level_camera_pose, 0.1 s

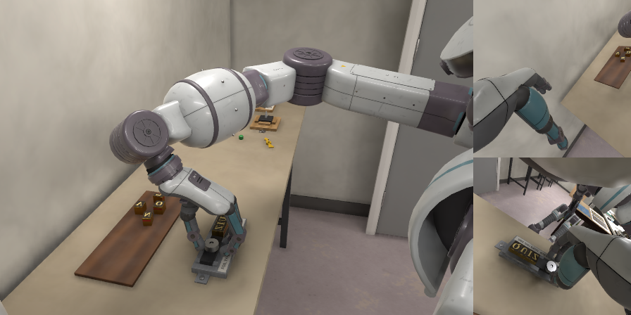R -52 476 554, 0 100 0, 97 0 -24, 30, tips 10 37 150, 34 87 154, 9 88 154. L -308 253 238, 0 100 0, 77 0 -63, 119, tips 21 14 152, 30 -130 154, 6 -130 154. Camera 519, 0 46 89, 100 1 0
R487619388500600500597500476030t500500500i500500500m500500500 L423563310500600500577500437119t500500500i500500500m500500500

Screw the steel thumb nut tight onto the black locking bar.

R487616389500600500597500476034t506496502
